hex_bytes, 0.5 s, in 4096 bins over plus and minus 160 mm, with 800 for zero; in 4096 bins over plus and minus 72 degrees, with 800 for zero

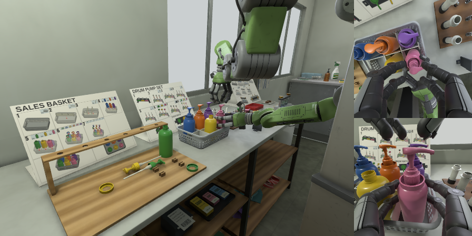R 237 337 1001, -73 24 64, 66 0 75, 47, tips 19 -32 146, 18 31 146, -18 34 146, -18 -36 146. L 231 230 1007, -1 100 0, 89 1 45, 32, tips 19 24 146, 18 -23 147, -18 -24 147, -18 23 147. Base. Camera 1276, 0 31 95, 100 0 0

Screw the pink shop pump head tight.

7FC7FF8018008008007F28047378108009078218008F08218006FC81C800800800800800800AD3800800800800800800800800800800800800800800800
